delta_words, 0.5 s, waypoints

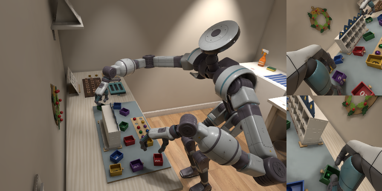R -278 841 1289, -1 100 -2, -56 -2 -83, 17, tips 24 32 134, 26 85 135, 9 54 93. L 90 755 750, -15 99 3, 97 15 -20, 58, tips 21 -19 153, 30 -97 155, 6 -97 154. Base. Camera 909, 3 51 86, 100 -5 0

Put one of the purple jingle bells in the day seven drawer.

R right 123 up 26 near 33 cw 3t500500500i500500500m500500500 L right 1 open 1t500500500i500500500m500501500 B500500500
